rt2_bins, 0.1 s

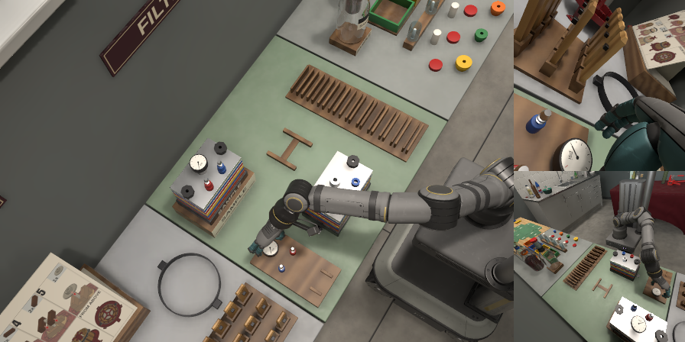R 486 433 856, 0 0 -100, 40 92 -1, 58, tips 13 4 104, 18 74 105, 3 75 105. Base. Camera 220 682 2215, 28 -28 -92, -83 -56 -8

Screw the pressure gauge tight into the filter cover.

0 128 128 122 128 128 128 72 128 128 128 128 128 128 128 128 128 128 128 128
